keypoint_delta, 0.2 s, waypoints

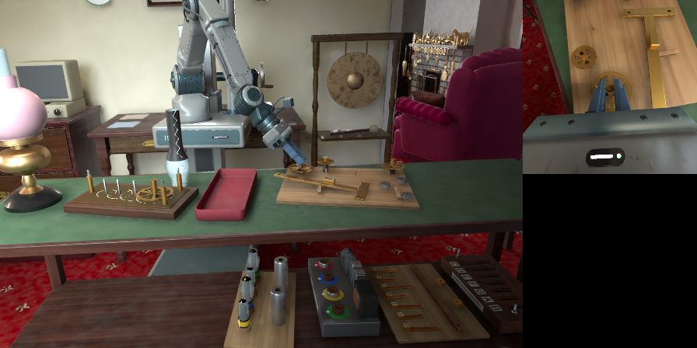R 102 340 1073, 64 74 -18, -28 1 -96, 12. Base. Camera 398, -1 33 94, 100 3 0

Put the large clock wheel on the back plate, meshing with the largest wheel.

R500478500496501488503501511
